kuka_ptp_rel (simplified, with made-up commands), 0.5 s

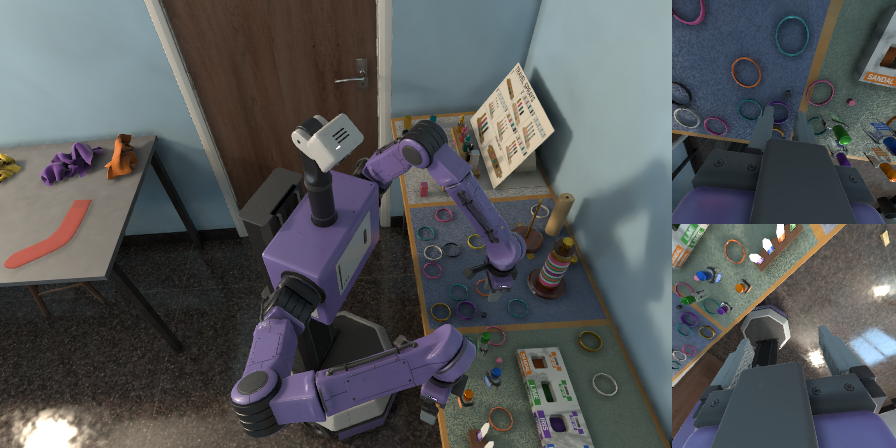R joints 146 55 55 105 -18 -119 82, 449 -270 314, 0 0 -100, 0 -100 0, 94. L joints 150 -11 10 105 19 -50 52, 485 140 123, 1 1 -100, 48 -88 0, 31. Torso joints 707. Base. Camera 485 -613 1263, -35 54 -77, 88 46 -9

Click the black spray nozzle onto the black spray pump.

R: PTP_REL {A1 0.20, A2 0.25, A3 -0.03, A4 0.26, A5 0.02, A6 -0.08, A7 0.11}
L: PTP_REL {A1 -9.62, A2 -1.62, A3 -0.75, A4 -1.49, A5 -2.89, A6 9.42, A7 -2.01}
